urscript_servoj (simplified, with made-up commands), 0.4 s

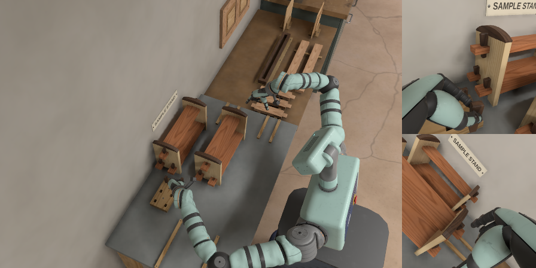R joints 79 96 -26 119 125 -109 83, 476 -307 1092, 0 0 -100, 100 0 0, 60, tips 12 -10 103, 13 89 104, 5 36 62. L joints 83 61 -59 86 102 -50 70, 663 122 936, -7 -67 -74, -100 1 8, 0, tips 13 -31 105, 14 -49 106, 6 -37 54. Torso joints 155. Base. Camera 204 806 2363, 27 -54 -80, -91 -42 -3
right: servoj([1.3754, 1.6679, -0.4585, 2.0815, 2.1808, -1.9000, 1.4457])
right: rq_move(64)
right: set_thumb([0.012, -0.010, 0.103])
right: set_index([0.013, 0.089, 0.104])
right: set_middle([0.005, 0.036, 0.062])
left: servoj([1.4449, 1.0643, -1.0378, 1.5032, 1.7799, -0.8677, 1.2144])
left: rq_move(255)
left: set_thumb([0.013, -0.031, 0.105])
left: set_index([0.014, -0.049, 0.106])
left: set_middle([0.006, -0.037, 0.054])
set_torso([0.155])
set_base([0.000, 0.000, 0.0000])

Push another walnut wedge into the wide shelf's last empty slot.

right: servoj([1.3756, 1.6657, -0.4596, 2.0811, 2.1786, -1.9011, 1.4461])
right: rq_move(65)
right: set_thumb([0.013, -0.010, 0.104])
right: set_index([0.012, 0.089, 0.104])
right: set_middle([0.005, 0.036, 0.063])
left: servoj([1.4157, 1.1853, -1.0628, 1.9540, 1.3444, -0.8236, 1.8043])
left: set_thumb([0.014, -0.040, 0.102])
left: set_index([0.015, -0.039, 0.103])
set_base([0.000, 0.000, 0.0001])
